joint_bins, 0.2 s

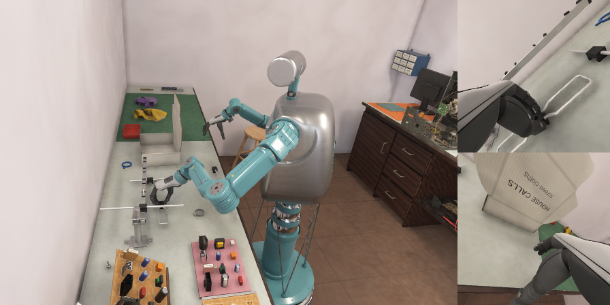R joints 25 39 -14 122 28 -88 30, 492 -282 102, 0 0 -100, 100 0 0, 96, tips 15 -12 123, 21 106 124, 4 106 125. L joints 50 50 -65 108 10 -83 90, 533 305 29, 13 8 -99, -84 -52 -16, 21, tips 15 -28 125, 21 -64 126, 4 -64 126. Torso joints 262. Base. Camera 22 1313 886, 20 -86 -47, -96 -27 9

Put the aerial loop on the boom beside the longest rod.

128 128 128 128 128 128 128 255 128 128 128 128 128 128 128 128 128 128 128 128 128 128 128 128 12 129 120 125 127 134 126 128 130 126 128 128 128 128
